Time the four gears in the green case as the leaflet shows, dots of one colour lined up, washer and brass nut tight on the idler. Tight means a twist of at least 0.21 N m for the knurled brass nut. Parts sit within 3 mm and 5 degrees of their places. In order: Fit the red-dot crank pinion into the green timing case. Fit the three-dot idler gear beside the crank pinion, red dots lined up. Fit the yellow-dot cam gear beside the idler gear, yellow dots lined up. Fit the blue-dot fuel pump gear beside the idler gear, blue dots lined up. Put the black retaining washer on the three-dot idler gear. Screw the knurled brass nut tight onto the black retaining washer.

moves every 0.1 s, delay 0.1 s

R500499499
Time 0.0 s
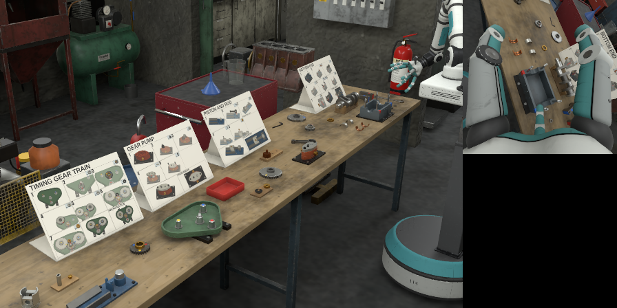C524 R746749999415550483497529596158t500410647i585472647m553573647r447573647l415472647e798626999

R500499498501498498500t500504500i496501500m498497500r502497500l504501500
R499500496501495494500t500507500i493502500m496494500r504494500l507502500
R498500495502492490500t500510500i491503500m494492500r506492500l509503500
R497500494504491487500t500510500i490503500m494491500r506491500l510503500
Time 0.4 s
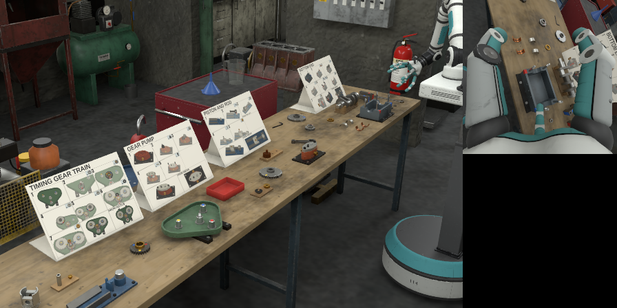C524 R746750999419555479494528596153t500415647i580474647m550568647r450568647l420474647e797625999

R497500496506490485500t500509500i490503500m494491500r506491500l510503500
R498498498507490485500t500506500i490504500m494491500r506491500l510504500
R499496502508490485500t500505500i490504500m493491500r507491500l510504500
R499495504509491485500t500505500i490504500m493491500r507491500l510504500
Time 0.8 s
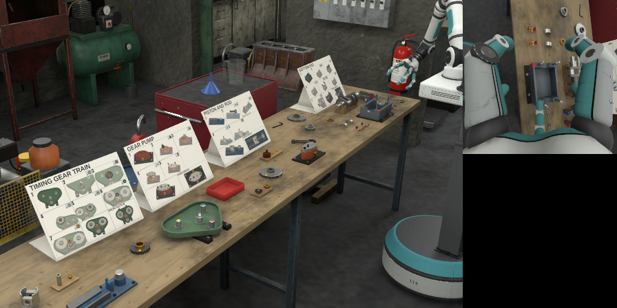C524 R745750999436573474486522597128t500426647i568478647m542558647r458558647l432478647e791620999

R499493507510492486500t500507500i490503500m493491500r507491500l510503500
R498490510512492487500t500508500i489503500m493491500r507491500l511503500
R496488513513493488500t500508500i489503500m493491500r507491500l511503500
R494485515514494489500t500508500i489503500m493491500r507491500l511503500
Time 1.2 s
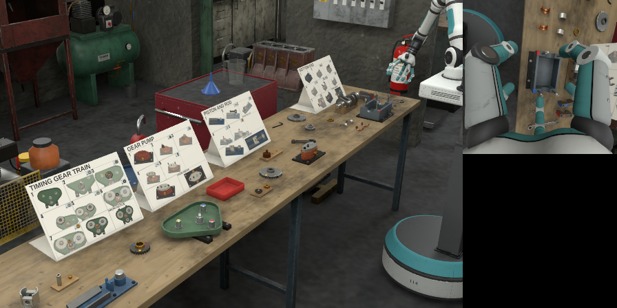C524 R745747999456588481477510597105t500434647i556482647m534547647r466547647l444482647e787615999

R492482516515494490500t500509500i489504500m493490500r507491500l511504500
R491479517516494491500t500509500i489504500m493490500r507490500l511504500
R488476518517494493500t500509500i489504500m493490500r507490500l511504500
R485473519518495494500t500509500i494502500m497495500r503495500l506502500
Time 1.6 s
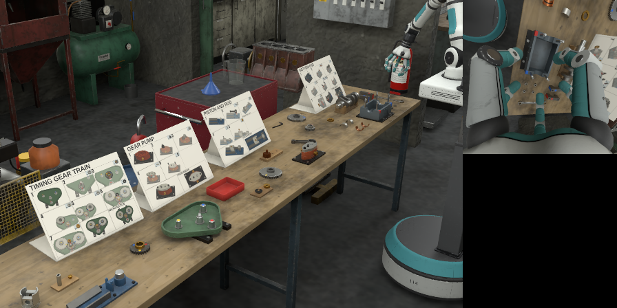C524 R742741999469595496470495595084t500443647i545485647m527538647r473538647l455485647e785611999

R483470519518495495500t500510500i494502500m497496500r503495500l506502500
R481467518518495497500t500511500
R478464516519495499500t500505499i498501499m499498499r501498499l502501499
R475462514519494500500t500508498i488504496m493490496r507490496l512504496
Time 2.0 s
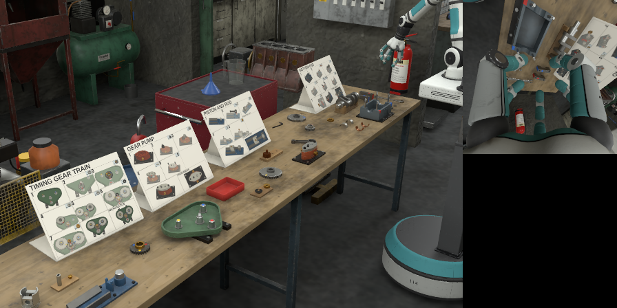C524 R734726999475594522460470587064t500457647i537488647m523531647r477531647l463488647e786609999

R475462511517494501500t500502500i499500500m499499500r501500500l501500500
R477464509515495502500t500501500i499500500m499500500r501500500l501500500
R481471506512496503500t500507498i493502498m496494498r504495498l507502498
R487478503509497503500t500502501i503499501m502503501r498502501l497499501
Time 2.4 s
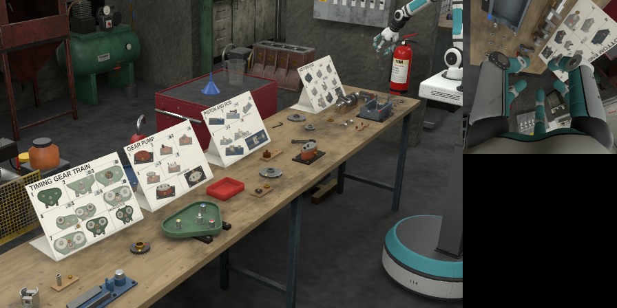C524 R723711999472586542455449573057t500460646i533489646m520528646r480528646l467489646e788607998

R493487502t500501501m502503501l497499501
Rr496505502
hold
R502500500501500500500m501501500
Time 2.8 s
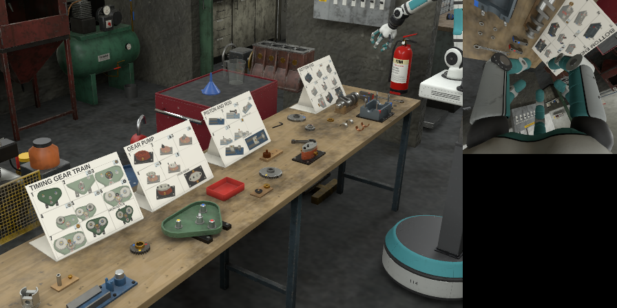C524 R719706999469583546454445569058t500462647i535489647m521530647r478529647l465489647e789606995

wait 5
R502499500
hold
hold
hold
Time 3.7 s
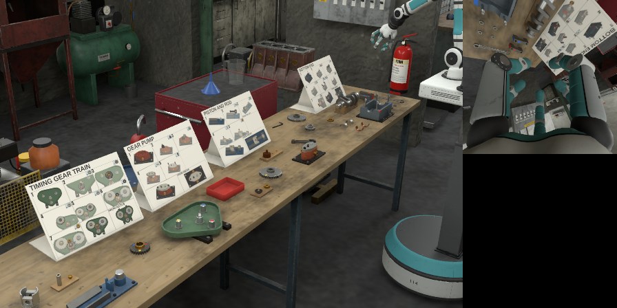C524 R720706999469583547454444569059t500462647i536488647m522530647r478530647l465489647e789606995

B500503500
B501509501
B503519502
B505529502
B506538503
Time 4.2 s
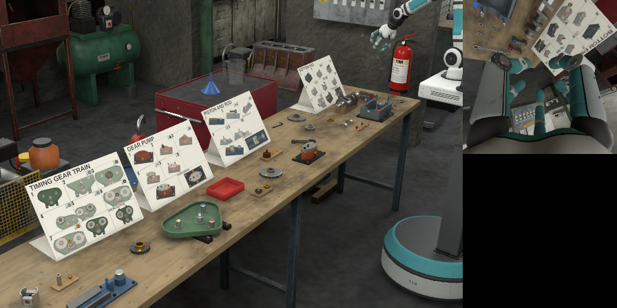C524 R717706999469583547454444569059t500462647i536488647m522530647r478530647l465489647e786606992

B507546504
B508553504
B508558505
B509563505
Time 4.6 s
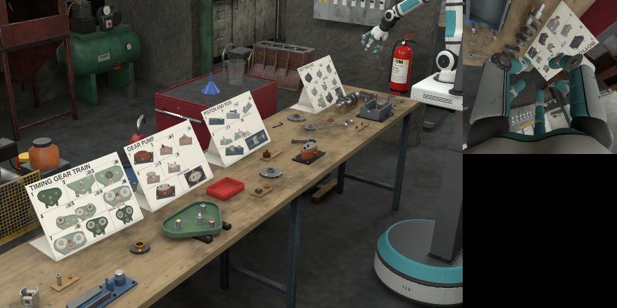C524 R703706999469583546453444568059t500462647i536488647m522530647r478530647l465489647e771606980

B510566505
B510568506
B510569506
B510569506
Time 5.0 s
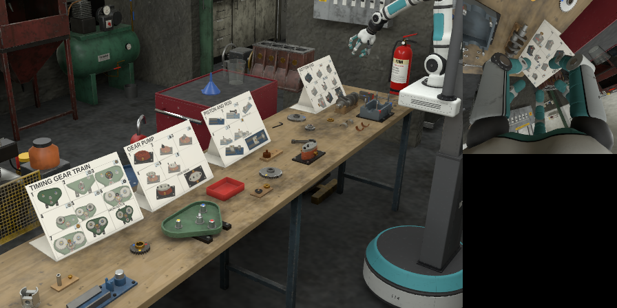C524 R678706999468583546452444568059t500462647i536488647m522530647r478530647l465489647e750606960

B510566505
B509562505
B508557505
B507552504
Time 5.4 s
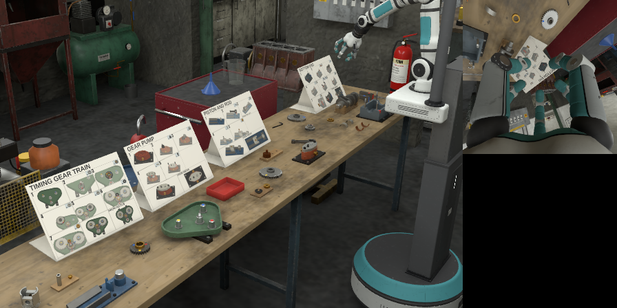C524 R654706999467583546451444567059t500462647i536488647m522530647r478530647l465489647e729606940

B507544504
B506536503
B504527502
B502518501
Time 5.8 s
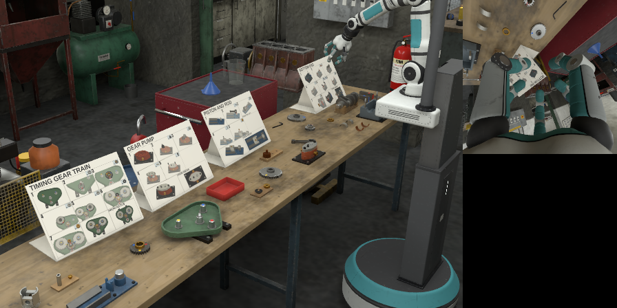C524 R640706999467583545450444566059t500462647i536488647m522530647r478530647l465489647e714606927

B501508501
hold
hold
hold
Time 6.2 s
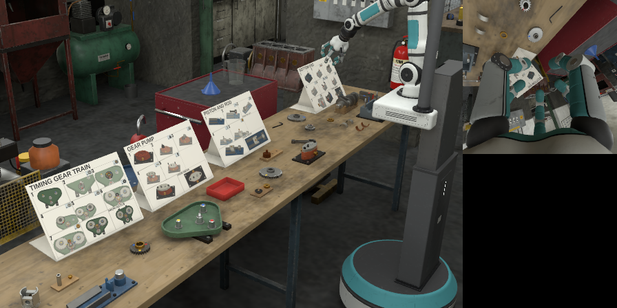C524 R635706999467583545450444566059t500462647i536488647m522530647r478530647l465489647e711606923

hold
hold
hold
hold
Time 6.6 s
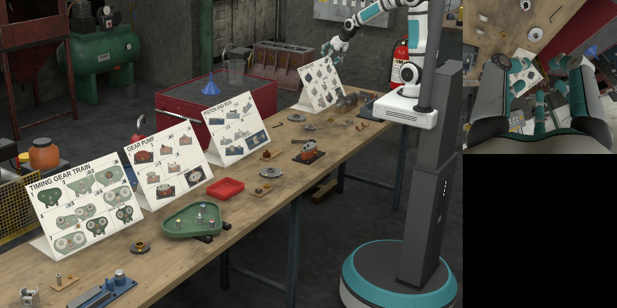C524 R635706999467583545450444566059t500462647i536488647m522530647r478530647l465489647e711606923

hold
R501501500
R501505500e500506500
R501511500e500512500
R501516500e501518499
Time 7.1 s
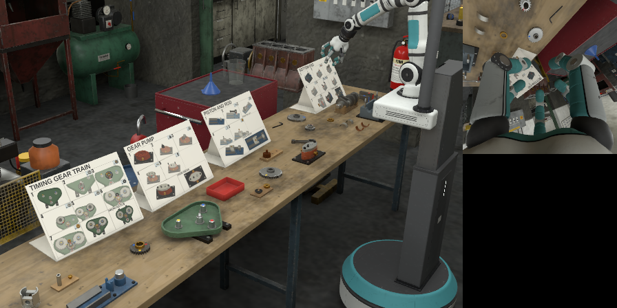C524 R635707999467583545450444566059t500462647i536488647m522530647r478530647l465489647e711607923

R501519500e500521499
R502523500e500522500
R502527500e498522502
R501525500e499521502
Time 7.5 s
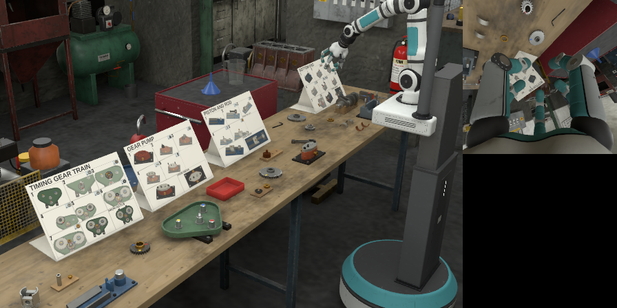C524 R635716999467583545450444566059t500462647i536488647m522530647r478530647l465489647e711616923

R501521500e500521500
R501519500e500521499
R501520499e500521500
R501519500e500520500
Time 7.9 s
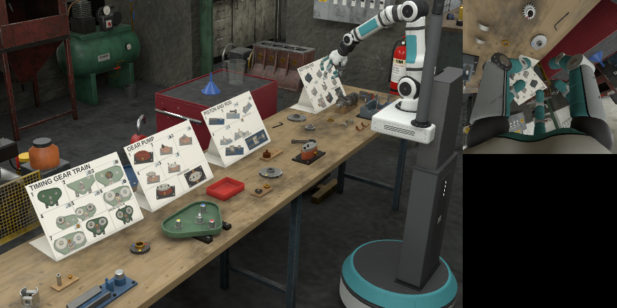C524 R635726999467583545450444566059t500462647i536488647m522530647r478530647l465489647e710625924

R502520500e500520500
R502519500e500520500
R501519500e500520500
R501519500e500520500
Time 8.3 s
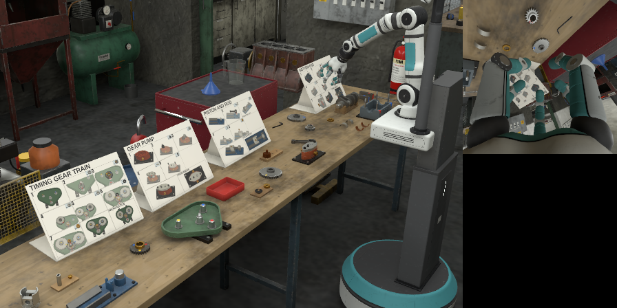C524 R635734999467583545450444566059t500462647i536488647m522530647r478530647l465489647e710634924

R501519500e500520500
R501518500e501520499
R501520500e500521500
R501521500e500521500
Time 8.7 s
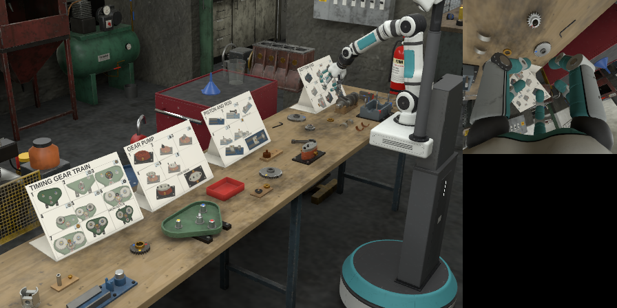C524 R635743999467583545450444566059t500462647i536488647m522530647r478530647l465489647e710642924

R501520500e500521499
R501520500e500521499
R501519499e501521499
R501520499e500521500
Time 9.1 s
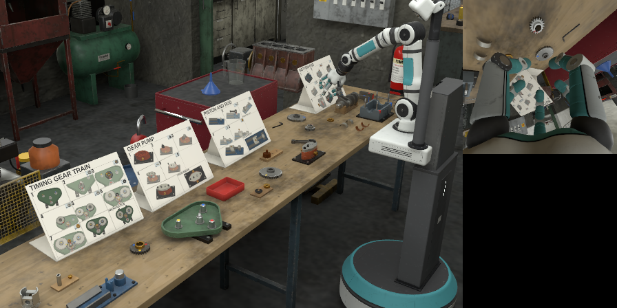C524 R635752999467583545450444566059t500462647i536488647m522530647r478530647l465489647e710652924

R501520500e500521500
R501518500e501521499
R502512500e502519497
R501507500e502512498
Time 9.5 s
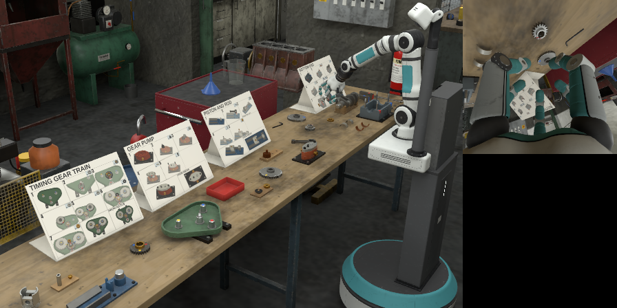C524 R635761999467583545450444566059t500462647i536488647m522530647r478530647l465489647e710661924

hold
hold
R501502501
R496510504498500499500
